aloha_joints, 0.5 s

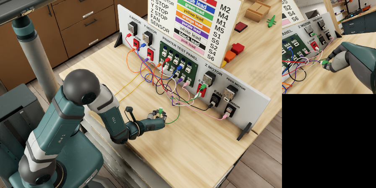R joints -78 32 140 -63 75, 132 519 66, -42 81 -40, 89 46 -1, 4, tips 15 33 125, 16 59 126, 7 45 63. Torso joints 612. Base. Camera 536 21 1009, -45 43 -78, 69 72 -1
[-1.363, 0.559, 2.437, -1.094, 1.317, 0.04, 0.015, 0.033, 0.125, 0.016, 0.059, 0.126, 0.007, 0.045, 0.063, 0.612, 0.000, 0.000, 0.000]

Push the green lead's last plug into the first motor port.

[-1.167, 0.568, 2.272, -0.942, 1.315, 0.00, 0.018, 0.055, 0.117, 0.020, 0.036, 0.116, 0.007, 0.045, 0.062, 0.612, 0.000, 0.000, 0.000]
